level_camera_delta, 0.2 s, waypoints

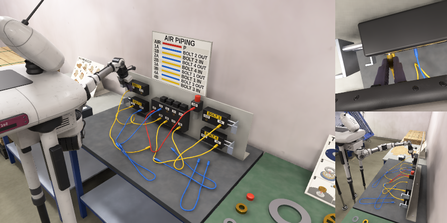R -240 650 1590, 26 92 30, 75 0 -66, 12. Base. Camera 1705, 2 46 89, 100 -4 0

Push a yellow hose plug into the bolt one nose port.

R507500509502500499488 B500500500
